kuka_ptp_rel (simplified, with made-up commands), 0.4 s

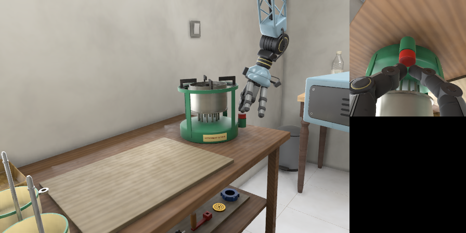R joints -10 45 -34 115 74 50 128, 671 -61 110, 18 38 -91, -91 43 0, 1, tips 0 -13 176, 30 123 158, 0 11 178, -30 124 157. Torso joints 542. Camera -122 626 358, 88 -41 -26, -44 -90 -6

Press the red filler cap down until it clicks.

PTP_REL {A1 0.23, A2 0.47, A3 0.32, A4 -0.09, A5 0.46, A6 -0.20, A7 -0.45}
GRIP(0.0)
SET_thumb({thumb_x 0.0, thumb_y 6.0, thumb_z -2.2})
SET_index({index_x 0.0, index_y -6.4, index_z 5.1})
SET_middle({middle_x 0.0, middle_y -9.3, middle_z -3.6})
SET_ring({ring_x 0.0, ring_y -6.5, ring_z 5.0})
